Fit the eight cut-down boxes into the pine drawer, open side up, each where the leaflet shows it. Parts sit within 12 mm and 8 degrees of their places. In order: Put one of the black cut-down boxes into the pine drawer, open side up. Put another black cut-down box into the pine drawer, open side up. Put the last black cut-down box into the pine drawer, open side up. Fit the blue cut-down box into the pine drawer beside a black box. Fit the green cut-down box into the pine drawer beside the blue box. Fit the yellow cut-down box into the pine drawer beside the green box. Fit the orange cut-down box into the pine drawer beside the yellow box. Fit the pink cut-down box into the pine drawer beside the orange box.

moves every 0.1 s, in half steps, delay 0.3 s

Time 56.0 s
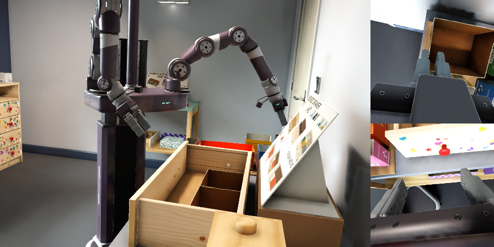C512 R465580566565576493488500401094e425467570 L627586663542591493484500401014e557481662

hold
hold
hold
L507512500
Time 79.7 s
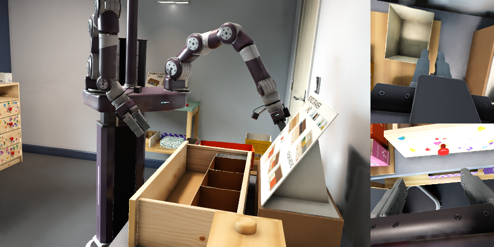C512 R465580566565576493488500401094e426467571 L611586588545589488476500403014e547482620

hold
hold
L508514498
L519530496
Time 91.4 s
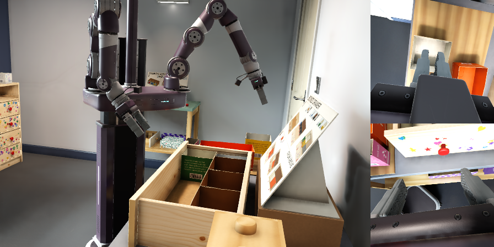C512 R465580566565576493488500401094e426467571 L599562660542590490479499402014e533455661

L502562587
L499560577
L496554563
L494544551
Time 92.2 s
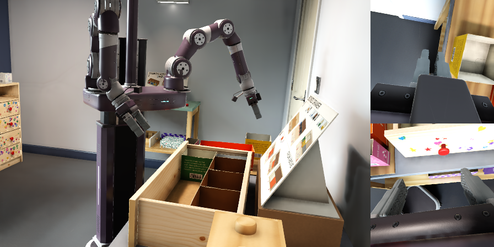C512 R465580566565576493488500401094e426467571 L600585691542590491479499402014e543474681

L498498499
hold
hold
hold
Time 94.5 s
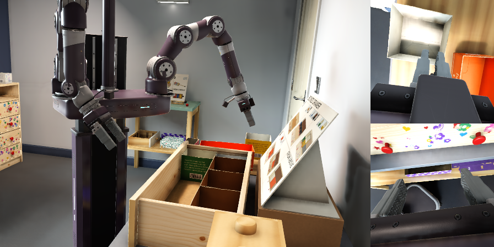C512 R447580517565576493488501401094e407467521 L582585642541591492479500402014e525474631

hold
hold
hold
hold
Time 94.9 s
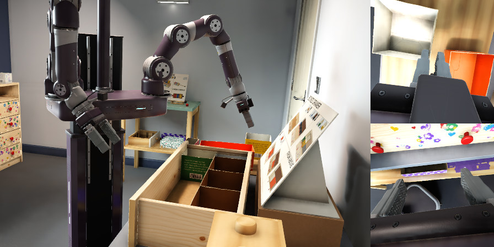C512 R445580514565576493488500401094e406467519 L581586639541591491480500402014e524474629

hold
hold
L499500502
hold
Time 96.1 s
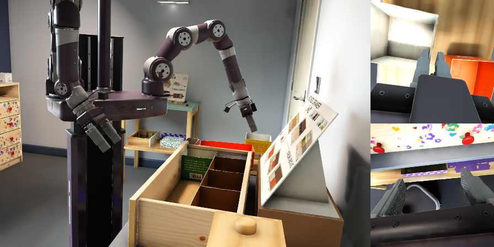C512 R445580514565576493488500401094e406467520 L587593637541591491479500402014e531483628

L511526497
L506512499
hold
hold
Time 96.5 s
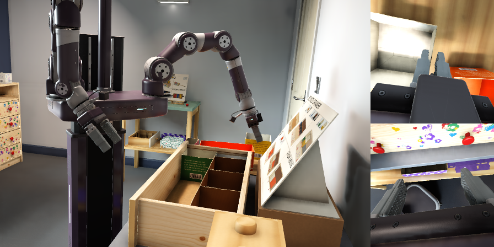C512 R446580514565576493488500401094e406467520 L593603635540591490479499402014e536492628

hold
L498498499500500500486
hold
hold
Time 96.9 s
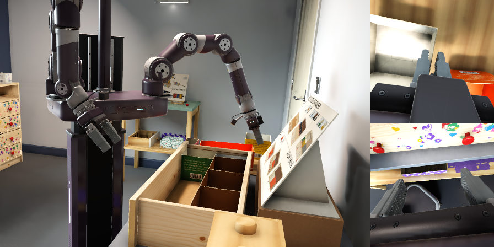C512 R445580514565576493488500401094e406467520 L593604635541591490479499402014e536493628

hold
L497488501
L497464501503500499500
L497440501
L498420499
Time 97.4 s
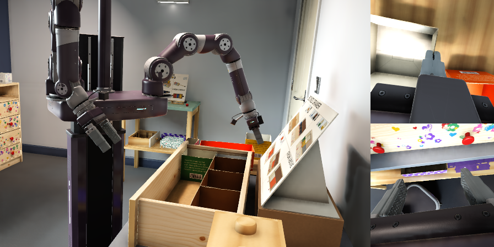C512 R446580514565576493488500401094e406467520 L593604635541591491479499402001e536492628

L498406499
L497396498
L495396490
L490400470
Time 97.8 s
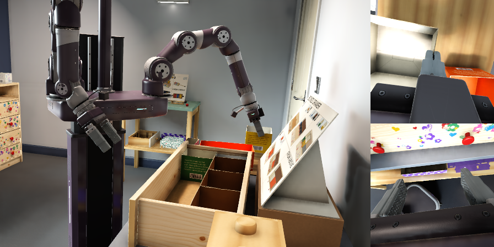C512 R445580514565576493488500401094e406467520 L593590635541591492480500402001e531478626

L481412448
L474430425
L472448409
L467462402
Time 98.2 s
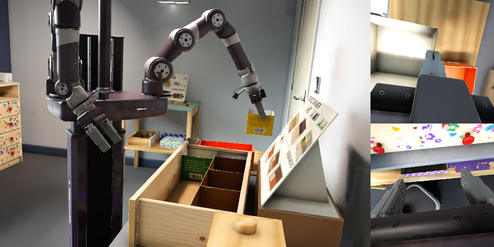C512 R446580514565576493488500401094e406467520 L592571633541591492480500402001e524467622

L466470400
L462476398
L460480399
L457482400497502501500
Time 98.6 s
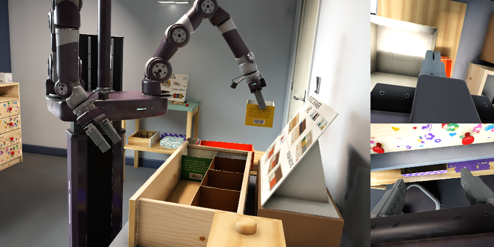C512 R446580513564576493488500401094e406467520 L586558612541591492480501402001e513455608

L455486399
L451492398
L447496400
L444500401
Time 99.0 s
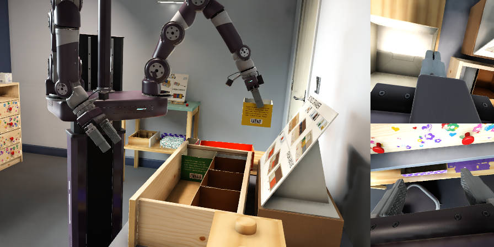C512 R445580513564576493488500401094e406467520 L577554590541591492480501402001e505451599

L440506403
L435510407
L432514410497502501500
L428518415
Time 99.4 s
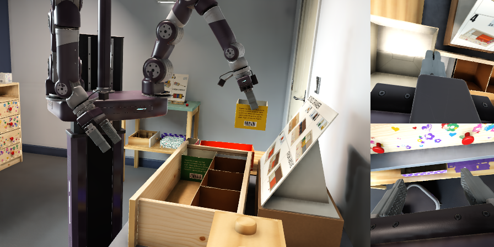C512 R445580513564576493488500401094e406467520 L566554569541591492480501402001e499449590

L426520418
L424522422e481512459
L422524425e481510455
L420524428
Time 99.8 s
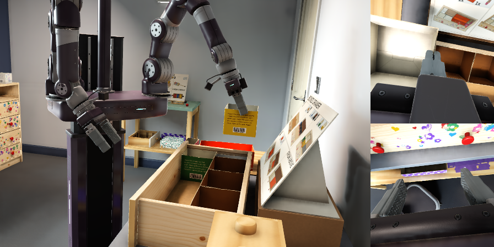C512 R445580513564576493488500401094e406467520 L552557550542591492479501402001e493452582

L418524432499504502500
L414524434
L415520437
L420516443
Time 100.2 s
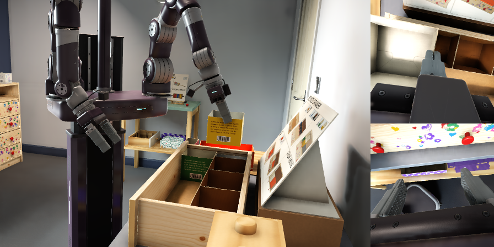C512 R445580513564576493488500401094e406467520 L535562534542590492479501402001e488455573

L430516454
L445512463
L461506475
L480502490
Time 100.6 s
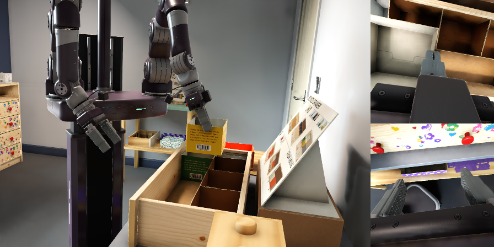C512 R445580513565576493488500401094e406467520 L518566520542590492478501402001e482459564

hold
hold
hold
hold
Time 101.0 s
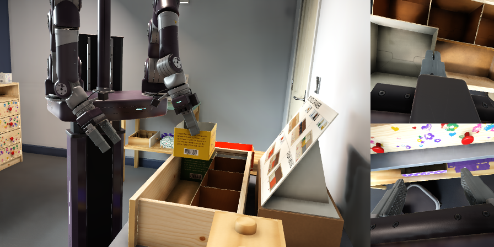C512 R445580513565576493488501401094e406467520 L511568516542591491478501403001e479460561

hold
L501500503
hold
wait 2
Re496500510 L498508506e498510506
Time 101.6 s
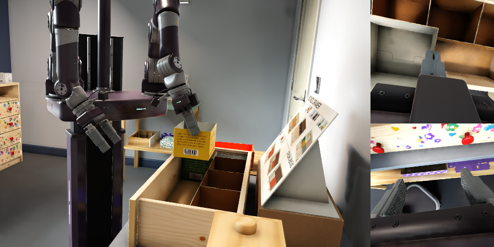C512 R445580513565576493488501401094e406467520 L511568516541591491478501403001e479460561

L497518508
L498522506
L498522503
L493520503
L491518504
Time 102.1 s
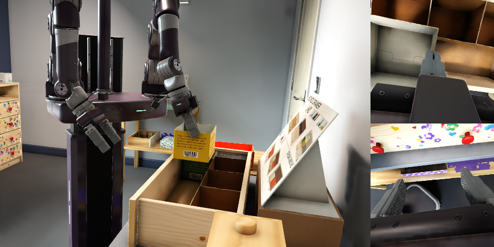C512 R445580513565576493488500401094e405467522 L511571517541591491478501403001e479462562

L492520505
L496524502
L501532503
L502540501
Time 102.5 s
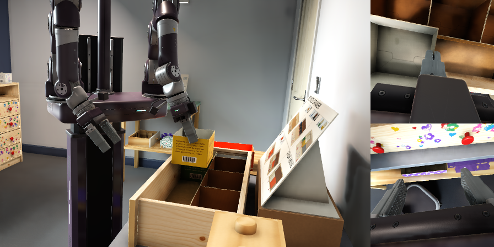C512 R445580513565576493488501401094e405467521 L510576517541591491478501403001e479466559

L502550501
L501556503
L501556503
L500552504
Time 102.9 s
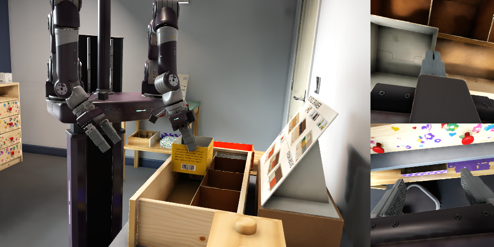C512 R445580513565576493488501401094e405467521 L510584517541591491478501403001e480472554

L500546507
L500536507
L501524510
L501514510
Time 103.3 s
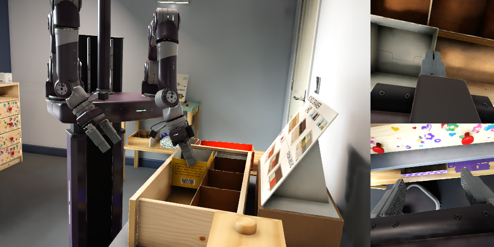C512 R445580513565576493488501401094e405467521 L510597517541591492478501403001e481482550

L502506508
L501502506
L500500504
hold
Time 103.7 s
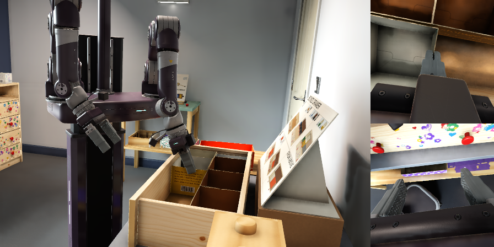C512 R445580513565576493488501401094e405467521 L511602519541591491478501403001e482486549

hold
L501498503500500500513
hold
hold
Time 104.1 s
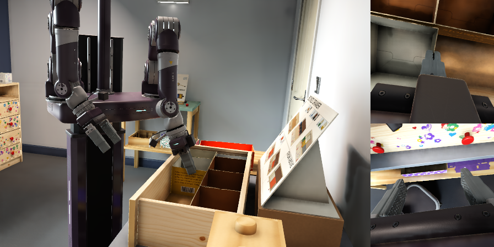C512 R445580513565576493488501401094e405467521 L511603519541591491478501403001e482486550

hold
L499486502
L499462502497500501500
L499436502
L501418503
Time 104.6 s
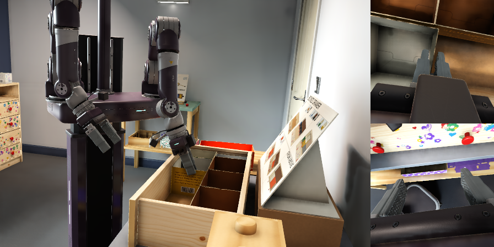C512 R445580513565576493488501401094e405467521 L511601519541591491478501403014e482485550

L511416516500492500500
L531428536502480501500
L547454553502470501500
L555480563502466501500
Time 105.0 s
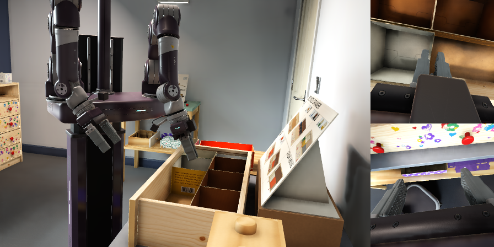C512 R445580513565576493488501401094e405467521 L512585521541591490480499402014e481471558

L557494564502464501500
L556500566502462501500
L554504567500462500500
L554504567500464500500
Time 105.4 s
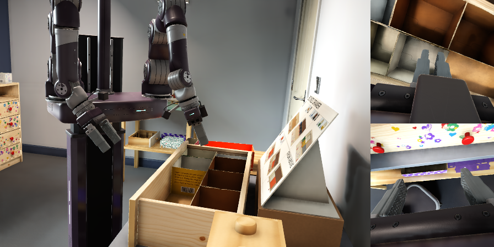C512 R445580513565576493488501401094e405467521 L523579533541591501503499400014e487466564

L554504567502464501500
L553506569502464501500
L553506569500464500500
L553504569500462500500
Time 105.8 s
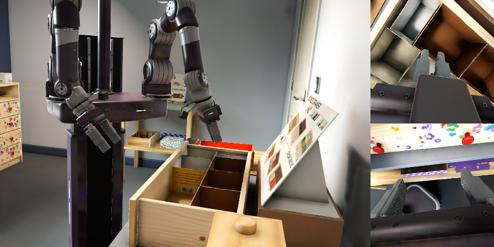C512 R445580513565576493488501401094e405467521 L535580547538592512531500405014e494466568

L552504571501462498500
L551506570501464498500
L550506567500464500500
L551506565500464500500
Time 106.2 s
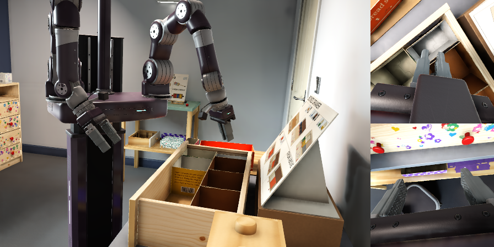C512 R445580513565576493488501401094e405467521 L546582562532592522556500417014e503468573

L551506565500464500500
L549506564500464500500
L547504560501464498500
L545504559501464498500
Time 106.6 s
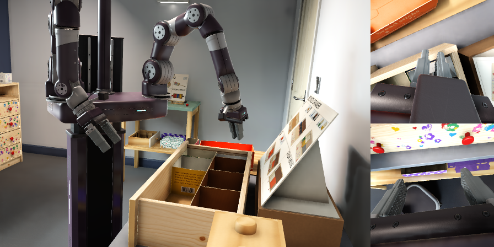C512 R445580513565576493488501401094e405467521 L557584576524593529576500435014e513471578

L546504555500464500500
L545506552500464500500
L544504551500466500500
L539504546501468498500
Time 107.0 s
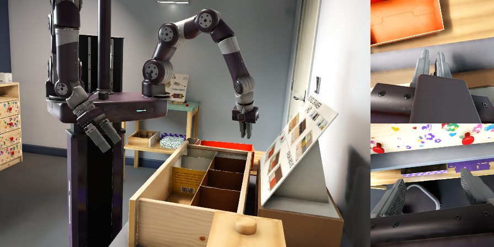C512 R445580513565576493488500401094e405467521 L568585589515593534591501459014e522475583

L531502536501472498500
L525500528499478497500
L516500520499486497500
L506498509500494500500
